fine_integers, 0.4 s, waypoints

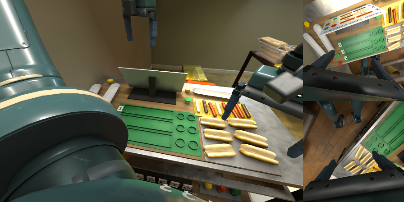R 351 28 277, 0 0 -100, 0 100 0, 110. L 376 446 377, 1 0 -100, 10 -100 1, 110. Base. Head 48 40. Camera 86 63 483, 51 57 -64, 74 -67 0
35132,2752,27706,-4,-31414,4,11000,37610,44575,37684,31321,1549,207,11000,0,0,0,8373,6975

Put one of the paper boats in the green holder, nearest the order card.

35129,2752,27755,-2,-31414,2,11000,39184,47321,37746,28151,13899,222,11000,4,7,-2,8370,6975
